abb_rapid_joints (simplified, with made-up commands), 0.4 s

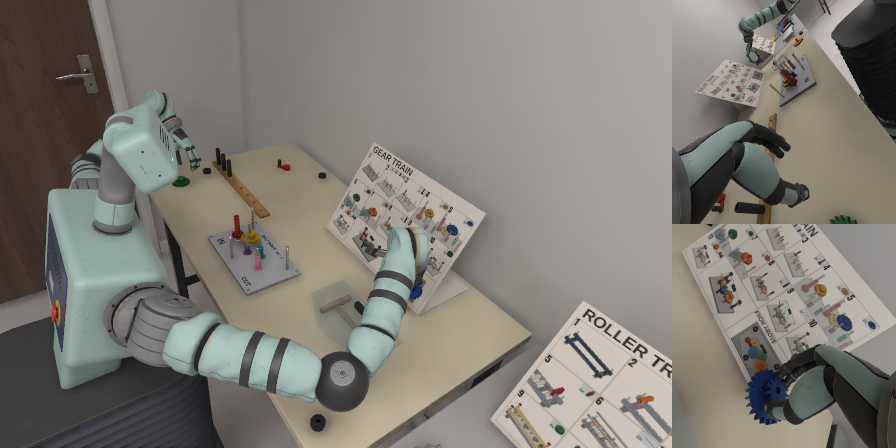R joints 76 69 -36 89 98 -87 41, 658 -286 112, 0 -1 -100, 95 32 0, 26, tips 13 20 104, 20 59 105, 5 57 105. L joints 6 74 44 92 157 -131 -10, 397 509 106, 0 -1 -100, -46 89 0, 46, tips 12 -10 105, 20 -69 105, 5 -69 106. Torso joints 119. Base. Camera 58 -768 807, 49 65 -59, 82 -56 7
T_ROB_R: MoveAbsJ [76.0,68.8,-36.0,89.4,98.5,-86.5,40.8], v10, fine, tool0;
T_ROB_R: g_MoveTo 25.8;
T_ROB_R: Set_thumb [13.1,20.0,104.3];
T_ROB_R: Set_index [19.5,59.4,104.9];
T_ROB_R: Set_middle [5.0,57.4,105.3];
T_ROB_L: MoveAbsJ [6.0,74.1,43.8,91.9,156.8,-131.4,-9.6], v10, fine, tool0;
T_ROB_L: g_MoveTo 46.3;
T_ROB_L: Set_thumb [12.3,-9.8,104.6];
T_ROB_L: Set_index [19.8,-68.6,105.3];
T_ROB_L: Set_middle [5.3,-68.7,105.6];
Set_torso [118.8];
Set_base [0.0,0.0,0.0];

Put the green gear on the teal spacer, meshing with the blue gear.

T_ROB_R: MoveAbsJ [76.3,66.5,-35.9,100.1,104.7,-87.6,36.8], v300, fine, tool0;
T_ROB_R: g_MoveTo 10.9;
T_ROB_R: Set_thumb [14.1,29.9,102.3];
T_ROB_R: Set_index [18.6,53.2,103.3];
T_ROB_R: Set_middle [5.1,54.9,104.5];
T_ROB_L: MoveAbsJ [6.5,74.7,40.2,75.7,157.0,-137.4,-24.1], v300, fine, tool0;
T_ROB_L: g_MoveTo 46.6;
T_ROB_L: Set_thumb [12.4,-9.6,104.5];
T_ROB_L: Set_index [19.5,-68.9,105.3];
T_ROB_L: Set_middle [5.3,-68.9,105.6];
Set_base [0.0,0.1,0.0];
